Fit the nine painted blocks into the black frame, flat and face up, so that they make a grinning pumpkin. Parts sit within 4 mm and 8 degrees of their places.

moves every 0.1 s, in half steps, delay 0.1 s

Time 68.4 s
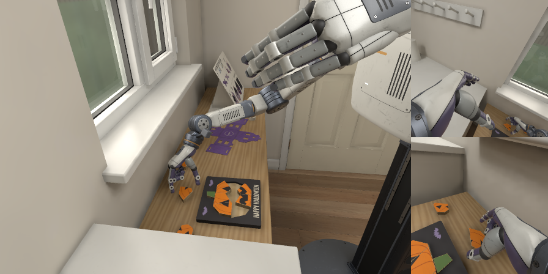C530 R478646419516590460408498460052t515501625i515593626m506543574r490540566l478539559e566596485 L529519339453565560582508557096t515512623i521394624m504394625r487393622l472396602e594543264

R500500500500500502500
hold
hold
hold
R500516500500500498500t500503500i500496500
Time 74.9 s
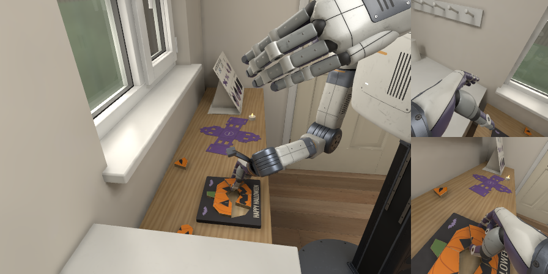C530 R521648425459591507512498599029t515513624i515573625m506543569r490541561l479539556e603618446 L529519339453565560582508557096t515512623i521394624m504394625r487393622l472396602e594543264

hold
R502500500
hold
hold
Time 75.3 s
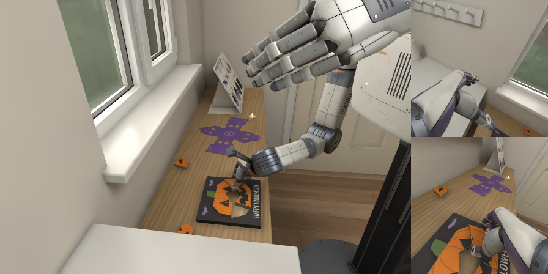C530 R521648425459591507512498599030t514513624i515572625m506543569r490541561l479539556e603618446 L529519339453565560582508557096t515512623i521394624m504394625r487393622l472396602e594543264

hold
Rt500503500i500498500
R500502502t501500500i500499500
Rt500498500i500502500
R500498500t500495500i500504500
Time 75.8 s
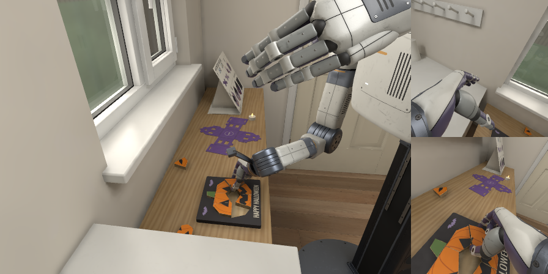C530 R521648425459591507512498599031t514512624i515573626m506543569r490541561l479539556e604618446 L529519339453565560582508557096t515512623i521394624m504394625r487393622l472396602e594543264

R500488500t500492500i500513500m500500501r500500501l500500501
R500476500t500495500i500511500m500500503r500500502l500500502
R500466500t501500500m500500504
R498460500t501503500i501501500r500500502l500500502
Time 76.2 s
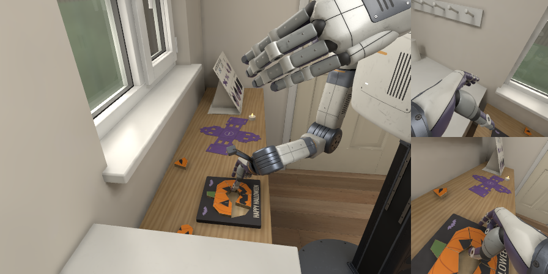C530 R522645425459591507512498599043t514506624i515585626m506543571r490541563l479539557e603618446 L529519339453565560582508557096t515512623i521394624m504394625r487393622l472396602e594543264

R498470500m500500502r500500502
hold
Rr500500502
Rr500499501l501500501
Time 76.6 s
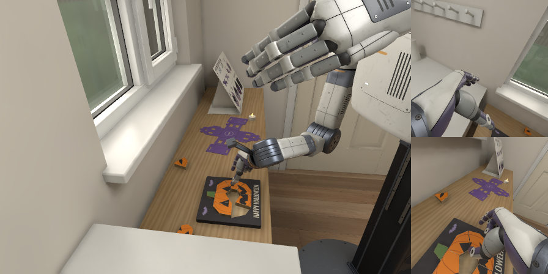C530 R521641426459591507512498599040t515509624i515585626m506543574r491541566l479539559e602618445 L529519339453565560582508557096t515512623i521394624m504394625r487393622l472396602e594543264

hold
R496498502500498498500t500511500i500489500
R489496509500492496500
R469492520499482492500t500510500i500490500
R448492536499470488500t500503499i500497499l500500499e465496547
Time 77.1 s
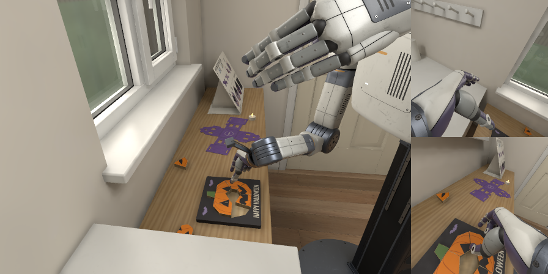C530 R519640427461592504506498600025t515519625i515574626m506543574r491540566l479539560e600618447 L529519339453565560582508557096t515512623i521394624m504394625r487393622l472396602e594543264

R427492549497460488500t500501500i500498500l500499500e454492563
R412494562495454488500i500496499l500500499e451486576
R403494569493456492500t500501500i500496500m500501498r499501498l500500498e451482576
R401494569492466499500t500502500i499498500m500501500r499500500l500501500e454480565
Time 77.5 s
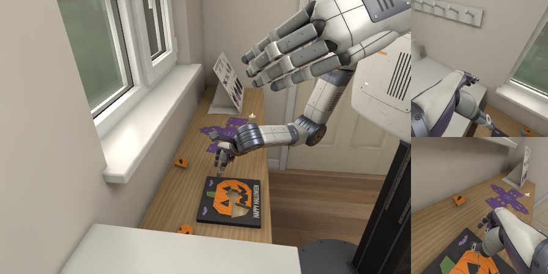C530 R503639437469595492478501598022t515520624i516570625m506543573r490540565l479539559e591616460 L529519339453565560582508557096t515512623i521394624m504394625r487393622l472396602e594543264

R399498569492478507500i499502500m500500501r500500501l500500501
R401502569493488517500t500501500m500500502
R405506569494496524500
R410508566494500530500
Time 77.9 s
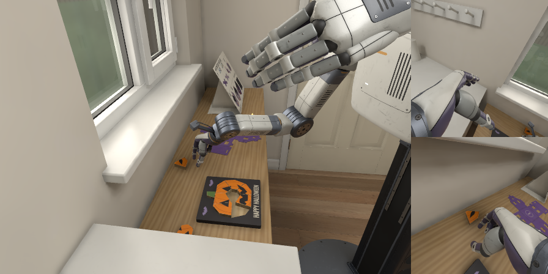C530 R484639450462591484468503595022t515521624i515572625m506544574r490540566l479539560e584612469 L529520339453565560582508557096t515512623i521394624m504394625r487393622l472396602e594543264

R418516560494500532500
R431532549496500532500e496492522
R452540535496500526500
R473536520497500518500
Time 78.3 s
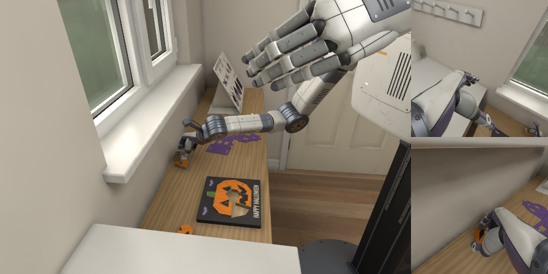C530 R469643460445582482467499594022t515521624i515572625m506544574r490540566l479539560e582610473 L529519339453565560582508557096t515512623i521394624m504394625r487393622l472396602e594543264

R489524509
R498512502500502504500
hold
hold
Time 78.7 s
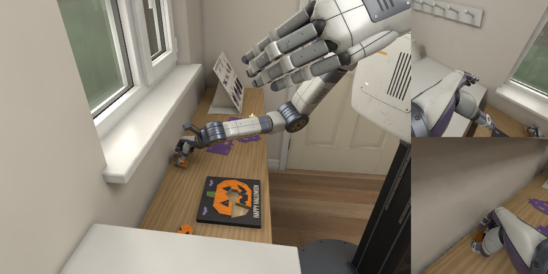C530 R467646462442579481468499595022t515521624i515572625m506544574r490540566l479539560e583611473 L529519339453565560582508557096t515512623i521394624m504394625r487393622l472396602e594543264

hold
R500510500
R498518502
R498524502
R500524500
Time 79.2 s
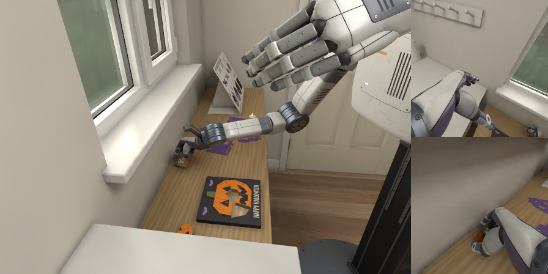C530 R467648462442579481468498595022t515521624i515572625m506544574r490540566l479539560e583611472 L529519339453565560582508557096t515512623i521394624m504394625r487393622l472396602e594543264

R502520500
R504514502
R508506503
R514502505
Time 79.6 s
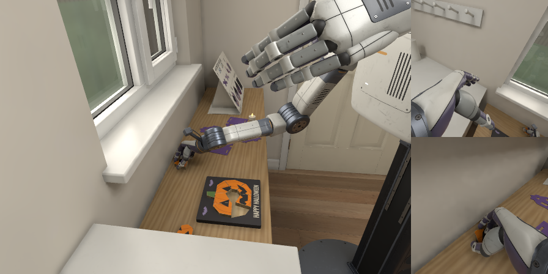C530 R467652462442579481468499595022t515521624i515572625m506544574r490540566l479539560e584611472 L529519339453565560582508557096t515512623i521394624m504394625r487393622l472396602e594543264

R523500508
R529500512
R537500513
R541498515e538504527
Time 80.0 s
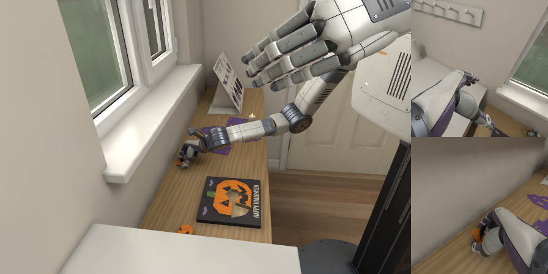C530 R472652464442579481468498595022t515521624i515573625m506544574r490540566l479539560e589612474 L529519339453565560582508557096t515512623i521394624m504394625r487393622l472396602e594543264

R543500515
R541500515
R535502512
R527500510
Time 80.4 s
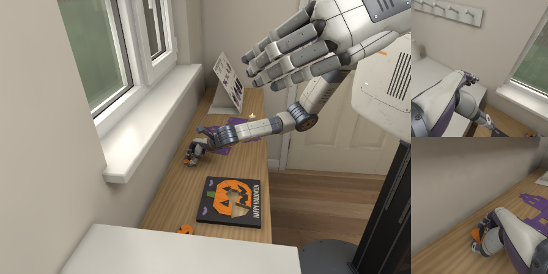C530 R480652467442579481468498595022t515521624i515573625m506544574r490540566l479539560e596613479 L529519339453565560582508557096t515512623i521394624m504394625r487393622l472396602e594543264

R510492503
R500484500
R494470498
R498464498
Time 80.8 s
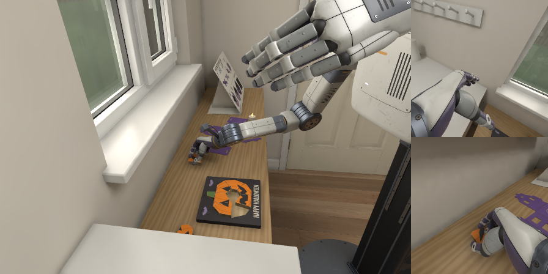C530 R482650467442579481468499595022t515521624i515573625m506544574r490540566l479539560e597613480 L529519339453565560582508557096t515512623i521394624m504394625r487393622l472396602e594543264

R500472500
R500488500
hold
hold
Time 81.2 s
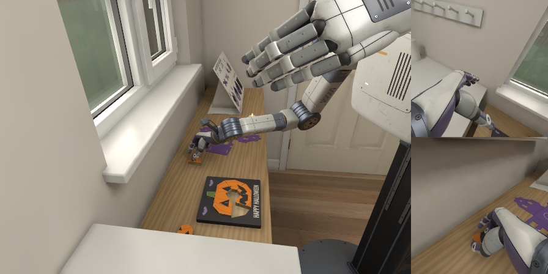C530 R482645467442579481468498595022t515521624i515573625m506544574r490540566l479539560e597613480 L529519339453565560582508557096t515512623i521394624m504394625r487393622l472396602e594543264

hold
R500488500500492494500t500487500i500512500e494490523
R500476502501482486500t500482500i500518500
R498464506500464476500
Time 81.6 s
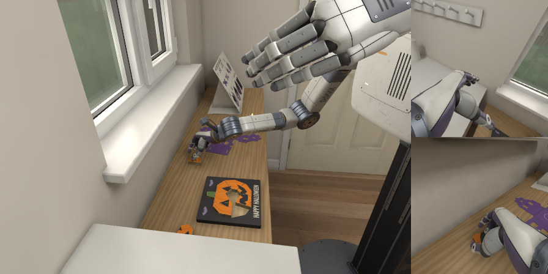C530 R482643467446581479463500593036t515512625i515583625m506544574r490540566l479539560e596611484 L529519339453565560582508557096t515512623i521394624m504394625r487393622l472396602e594543264

R496468506500446466500
R496474506499430464500t500497500
R498484506500418466500
R500492506500412476500
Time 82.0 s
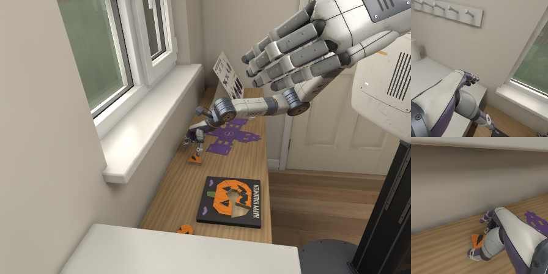C530 R483639467478590463429511570049t515503624i515590625m506544574r490540566l479539560e589601499 L529519339453565560582508557096t515512623i521394624m504394625r487393622l472396602e594543264

R498496504499410490500
R500504502498412504500
R500508502497416516500
R500522502498428524500
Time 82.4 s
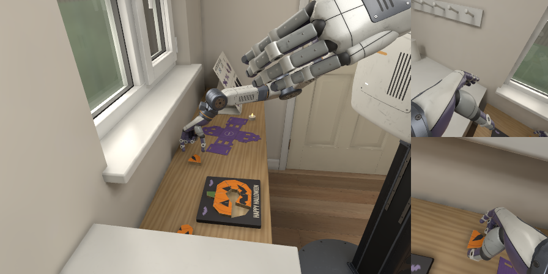C530 R484640468503591458402512518049t515503624i515590625m506544574r490540566l479539560e586590510 L529519339453565560582508557096t515512623i521394624m504394625r487393622l472396602e594543264

R500534502498442526500
R500536502499462520500
R498526500501480512500
R500514500500492506500
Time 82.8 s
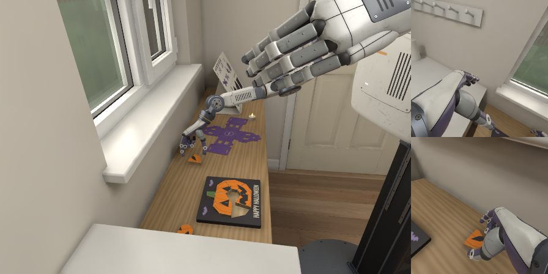C530 R484645468503591458401499489049t515503624i515590625m506544574r490540566l479539560e586590510 L529519339453565560582508557096t515512623i521394624m504394625r487393622l472396602e594543264

R500506500
hold
hold
hold
R500514500t500505500i500494500
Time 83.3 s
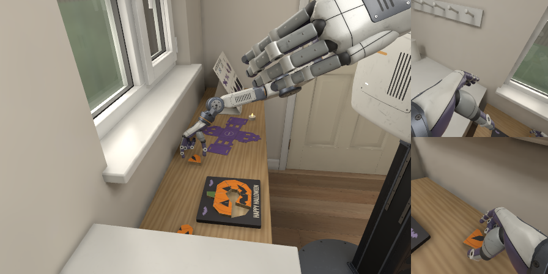C530 R484646468503591458401498488049t515503624i515590625m506544574r490540566l479539560e586590510 L529519339453565560582508557096t515512623i521394624m504394625r487393622l472396602e594543264

R500526500500498498500
R500530500i500494500
R500522500t500504500i500494500
R500514500t500504500i500495500
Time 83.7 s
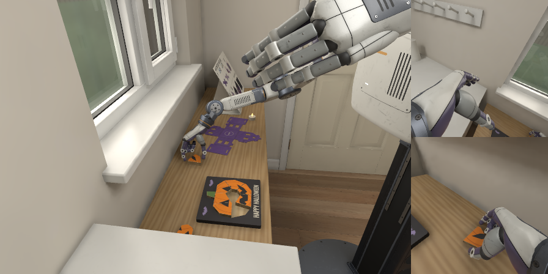C530 R484651468504591458401498487040t515508624i515583625m506544574r490540566l479539560e585592508 L529520339453565560582508557096t515512623i521394624m504394625r487393622l472396602e594543264

Ri500495500
Rt500504500i500495500
Rt500504500i500495500
Ri500495500
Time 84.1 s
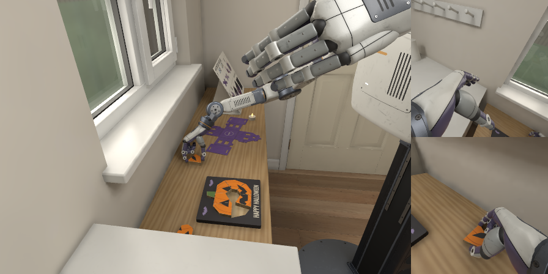C530 R484652468504591458401498487033t515512625i515577625m506544574r490540566l479539560e585592507 L529519339453565560582508557096t515512623i521394624m504394625r487393622l472396602e594543264

Rt500501500i500498500
Rt500503500i500497500m500500498r500500498l500500498
Rt500504500i500496500m500500497r500500497
Ri501496500m500500497l500500497
Rm500500497r500501498
hold
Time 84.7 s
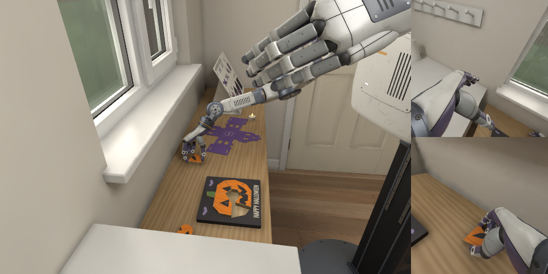C530 R484652468504591458401498487033t515512625i515576626m506544571r490540563l478539557e585592507 L529519339453565560582508557096t515512623i521394624m504394625r487393622l472396602e594543264

R500494500
R500482500
R502468498500502500500
R505456492500506500500m500500499r500500499l501501499
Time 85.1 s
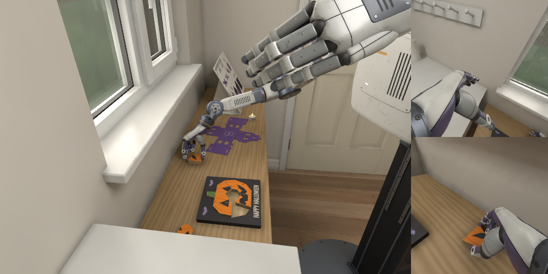C530 R484649468504591458401498488033t515512625i515576626m506544570r490541563l478539556e585591508 L529520339453565560582508557096t515512623i521394624m504394625r487393622l472396602e594543264

R514454477500514500500
R527460454500524500500
R537472431500536500500
R548486412500546500500
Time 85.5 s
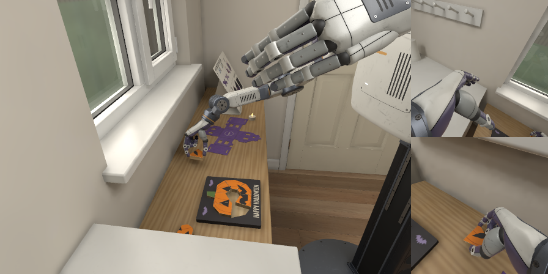C530 R490641458496591459400499506033t515512625i515576626m506544569r490541562l479540555e591591511 L529519339453565560582508557096t515512623i521394624m504394625r487393622l472396602e594543264

R551496402498554500500t501504499i500496499
R557500394500560500500
R560500388500564500500
R562500383500566500500
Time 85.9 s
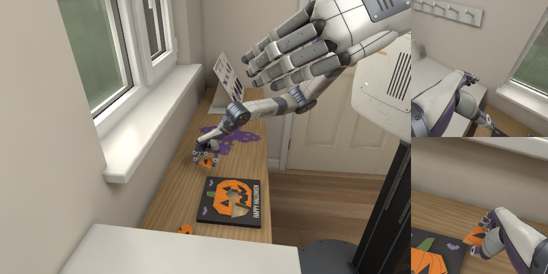C530 R499640440482591462408498540032t515513624i515576625m506544569r490541562l479540555e602609491 L529519339453565560582508557096t515512623i521394624m504394625r487393622l472396602e594543264

R564502381500568500500e544568325
R564502377500568498500e519542348
R562500379502566498500e484518383
R560500380502564498500e466508392
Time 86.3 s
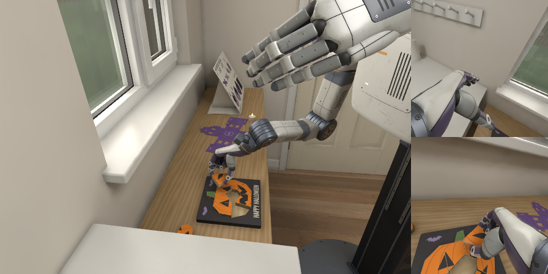C530 R511640418467591473435499576032t515512624i515576625m506544569r490541562l479540555e606618462 L529519339453565560582508557096t515512623i521394624m504394625r487393622l472396602e594543264

R556504386502560500500e472502384
R551512398500552498500e473496396
R541518421502540498500e471492426
R525522452502524498500e473492460
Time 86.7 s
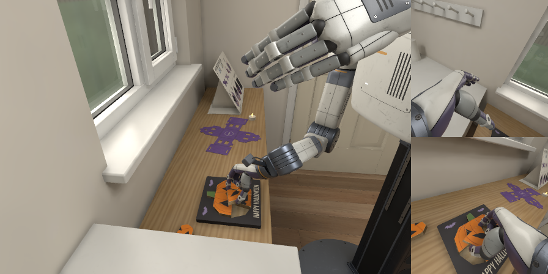C530 R520642399460591487466499594032t515512624i515576625m506544569r490541562l479540555e601618443 L529520339453565560582508557096t515512623i521394624m504394625r487393622l472396602e594543264

R512520475500512500500e483496481
R505514490
hold
R500500498500500498500
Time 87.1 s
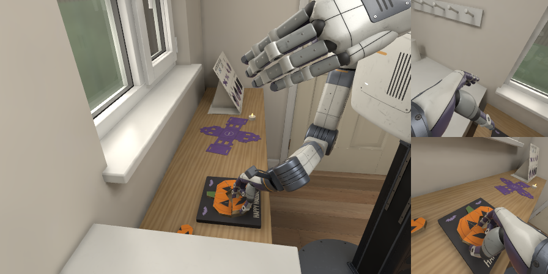C530 R522644396459590489472498596032t515512624i515576625m506544569r490541562l479540555e599617441 L529519339453565560582508557096t515512623i521394624m504394625r487393622l472396602e594543264

hold
hold
R498502502
R498506502502502498500e486498505
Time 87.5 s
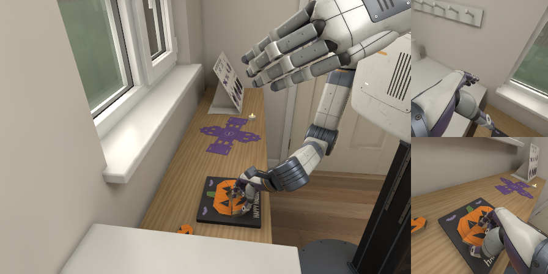C530 R522644396459591489472499596032t515512624i515576625m506544569r490541562l479540555e599617441 L529519339453565560582508557096t515512623i521394624m504394625r487393622l472396602e594543264

R498510502e481496509
R498512500e481496511
R500512502e491498509
R500508502
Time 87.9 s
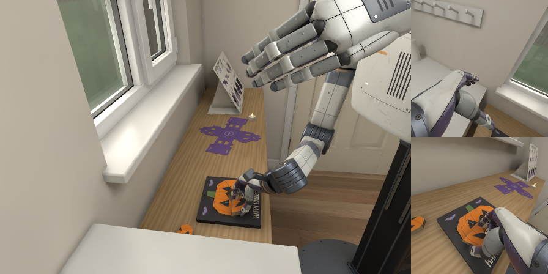C530 R521647396460591491473498596032t515512624i515576625m506544569r490541562l479540555e596617442 L529520339453565560582507557096t515512623i521394624m504394625r487393622l472396602e594543264

R500504502
R498502504
R498502504
R498502504
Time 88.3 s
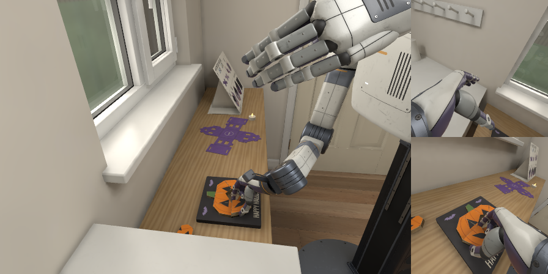C530 R521647397460591491473498596032t515512624i515576625m506544569r490541562l479540555e596617443 L529520339453565560582508557096t515512623i521394624m504394625r487393622l472396602e594543264

R500506502
R500508500
R500508500
R500506500
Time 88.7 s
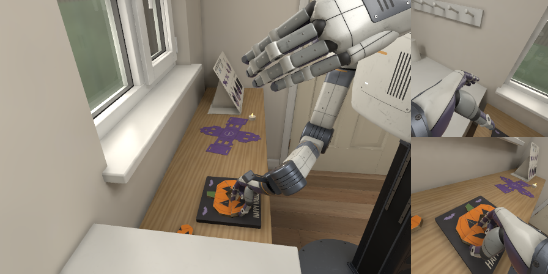C530 R521649397460591491473498596032t515512624i515576625m506544569r490541562l479540555e596617443 L529519339453565560582508557096t515512623i521394624m504394625r487393622l472396602e594543264

R500504500
R500502498
hold
hold
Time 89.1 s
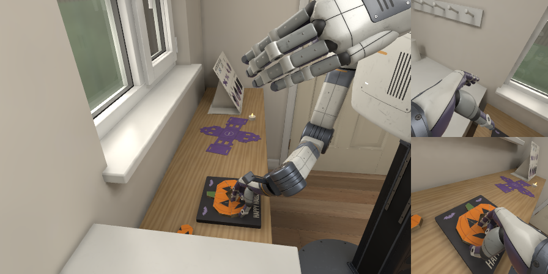C530 R521649397460591491473498596032t515512624i515576625m506544569r490541562l479540555e596617443 L529519339453565560582508557096t515512623i521394624m504394625r487393622l472396602e594543264

R500500498
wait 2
Rt500504500
Rt500502500i500498500
Rt500499500i500501500
R500498500t500497500i500503500
R500490500t500495500i500505500
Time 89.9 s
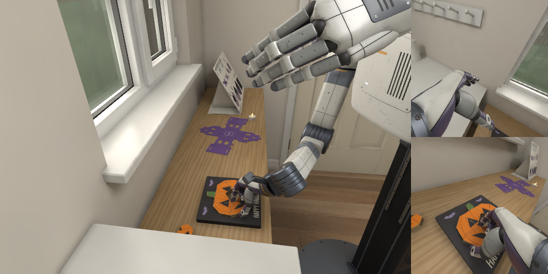C530 R521649397460591491473498596034t515511624i515578625m506544569r490541562l479540555e596617443 L529519339453565560582508557096t515512623i521394624m504394625r487393622l472396602e594543264

R500478500t500492500i500510500m500500502r500500501l500500501
R500464500t500496500i500508500m500500503r500500502l500500502
R500458500m500500504l500499503
R500470500m500500503r500500502
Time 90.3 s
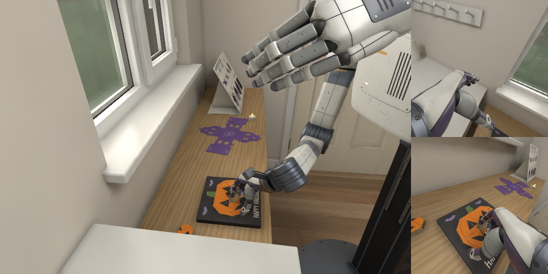C530 R521643397460591490473498596045t515506624i515587625m506544572r491541564l479540557e595617442 L529519339453565560582508557096t515512623i521394624m504394625r487393622l472396602e594543264

Rm500500502r499500502
Rl500500501
Rm500500501r500499501l500500501
hold
R494496496502496498500t500501500i500499500e480496505
R483488491505490492500e462492505
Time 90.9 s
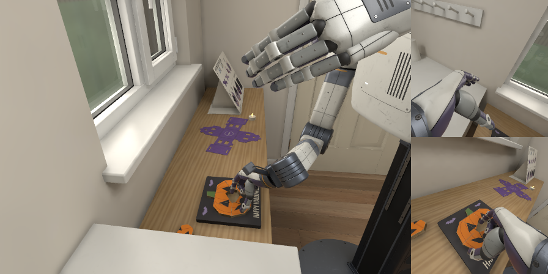C530 R521642397460591491473498596044t515506624i515587625m506544574r490540566l479539559e594616442 L529519339453565560582508557096t515512623i521394624m504394625r487393622l472396602e594543264

R463484485507476485500e444486500
R438486474508462477500e430476497
R413490464506446476500e414468506
R395492455501434480500e411462512
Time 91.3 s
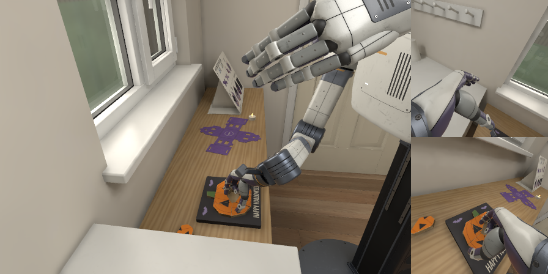C530 R513639393473596489455497589043t515507624i515586625m506544574r490540566l479539559e581612442 L529519339453565560582508557096t515512623i521394624m504394625r487393622l472396602e594543264

R388498452491426489500e424464525
R386502450482422501500e438468536
R399514455479430512500
R413530464475440522500
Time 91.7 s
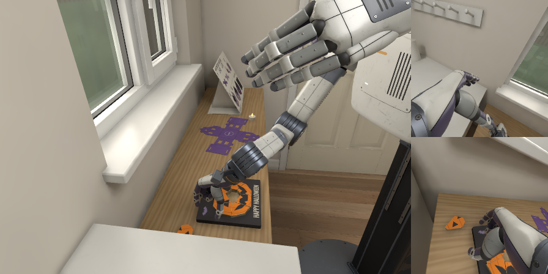C530 R492639383487596474418505557043t515507624i515586625m506544574r490540566l479539559e568606448 L529520339453565560582508557096t515512623i521394624m504394625r487393622l472396602e594543264

R440538474480456523500
R465536486485472519500
R483522491491486511500
hold
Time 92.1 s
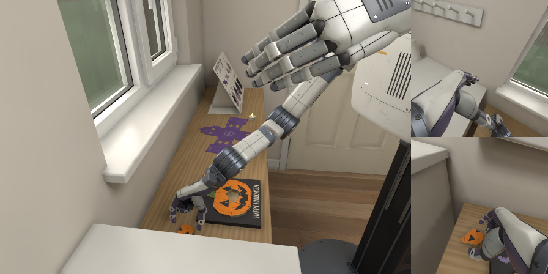C530 R481645378485590460406499534043t515507624i515586625m506544574r490540566l479539559e567605452 L529520339453565560582508557096t515512623i521394624m504394625r487393622l472396602e594543264

hold
hold
hold
R500516502t500506500i500494500
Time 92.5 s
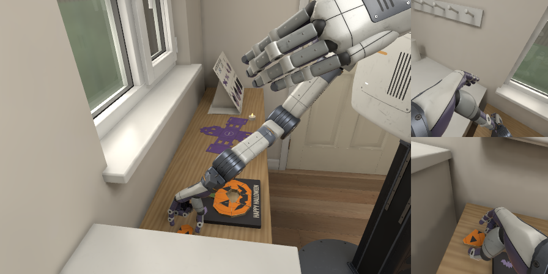C530 R481646377484590458405498533043t515507624i515586625m506544574r490540566l479539559e567605452 L529519339453565560582508557096t515512623i521394624m504394625r487393622l472396602e594543264

R500528502498500502500
R500532500i500494500
R500522500t500504500i500495500
R500512500t500504500i500495500
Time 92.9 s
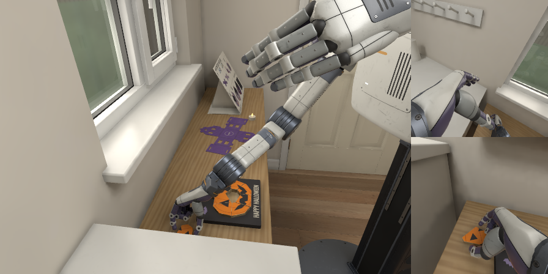C530 R481651377483589458405498533034t515513624i515579625m506544574r490540566l479539559e568606452 L529519339453565560582508557096t515512623i521394624m504394625r487393622l472396602e594543264

Ri500495500
Rt500504500i500495500
Rt500504500i500495500
Rt500504500i500495500
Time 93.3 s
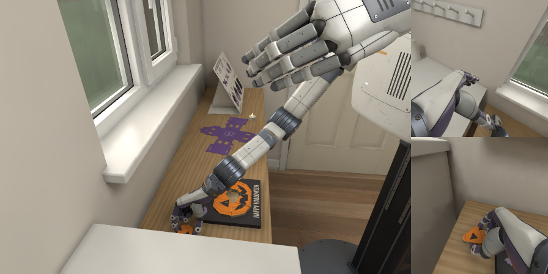C530 R481652377483589458405498533026t515517624i515573625m506544574r490540566l479539559e568606452 L529519339453565560582508557096t515512623i521394624m504394625r487393622l472396602e594543264

Rt500500501i500499500
Rt500502500i500497499m500500498r500501499l500500499
Rm500500497r500501498l500500498
R500502500t500505499i500496499m500500497r500500497
Rm500500497r500500497l501501498
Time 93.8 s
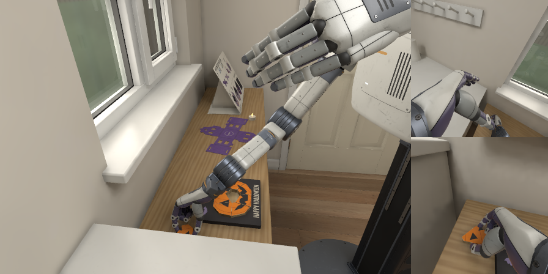C530 R481652377483589458405498533026t515517624i515572625m506544572r490541564l478539558e569606452 L529519339453565560582508557096t515512623i521394624m504394625r487393622l472396602e594543264

hold
R500494500l500501499
R500482500l500500499
R502468502
